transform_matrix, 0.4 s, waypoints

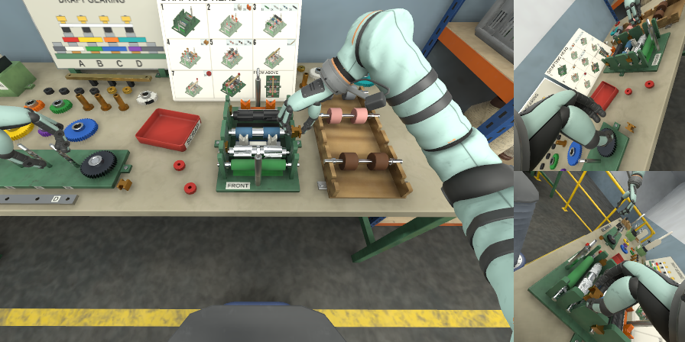R 530 -87 134, 1 0 -100, 0 100 0, 16, tips 13 26 105, 18 55 105, 3 55 105. L 413 348 190, -1 0 -100, -90 43 0, 25, tips 12 -21 104, 18 -59 106, 3 -59 105. Base. Head 0 42. Camera 197 1 460, 56 0 -83, 0 -100 0
right matrix: -1.000 0.002 0.013 0.530 0.002 1.000 -0.004 -0.087 -0.013 -0.004 -1.000 0.134; gripper: 0.016; thumb: 0.013 0.026 0.105; index: 0.018 0.055 0.105; middle: 0.003 0.055 0.105
left matrix: -0.429 -0.903 -0.006 0.413 -0.903 0.429 -0.001 0.348 0.003 0.005 -1.000 0.190; gripper: 0.025; thumb: 0.012 -0.021 0.104; index: 0.018 -0.059 0.106; middle: 0.003 -0.059 0.105
base: 0.000 0.000 0.000
head: 0.002 0.734

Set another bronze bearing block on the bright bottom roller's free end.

right matrix: -1.000 0.002 0.013 0.532 0.002 1.000 -0.004 -0.088 -0.013 -0.004 -1.000 0.127; gripper: 0.002; thumb: 0.014 0.037 0.101; index: 0.018 0.047 0.103; middle: 0.004 0.051 0.103
left matrix: -0.429 -0.903 -0.006 0.413 -0.903 0.429 0.000 0.348 0.002 0.005 -1.000 0.190; gripper: 0.026; middle: 0.003 -0.058 0.105
head: 0.000 0.732
